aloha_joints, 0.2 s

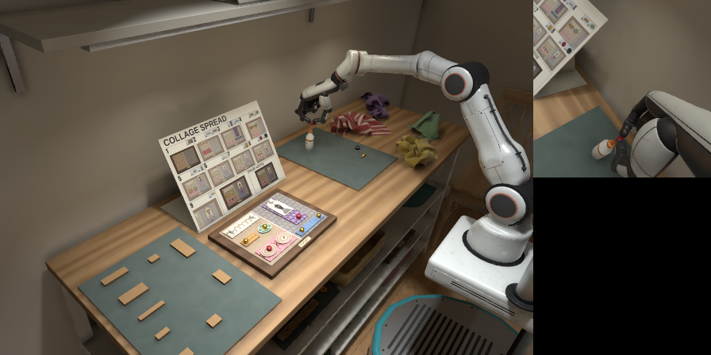R joints 13 35 68 13 56 -63, 808 -80 122, 1 1 -100, 93 36 1, 0, tips 24 51 154, 26 80 157, 9 64 89, -14 60 79, -31 59 72. Torso joints 379. Base. Camera 9 1129 790, 54 -64 -54, -75 -66 3
[0.235, 0.616, 1.179, 0.226, 0.983, -1.099, 0.00, 0.024, 0.051, 0.154, 0.026, 0.080, 0.157, 0.009, 0.064, 0.089, -0.014, 0.060, 0.079, -0.031, 0.059, 0.072, 0.379, 0.000, 0.000, 0.000]

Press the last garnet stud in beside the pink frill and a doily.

[0.178, 0.487, 1.350, 0.220, 0.909, -1.008, 0.00, 0.025, 0.059, 0.151, 0.028, 0.072, 0.153, 0.009, 0.064, 0.089, -0.014, 0.060, 0.079, -0.030, 0.059, 0.072, 0.379, 0.000, 0.000, 0.000]
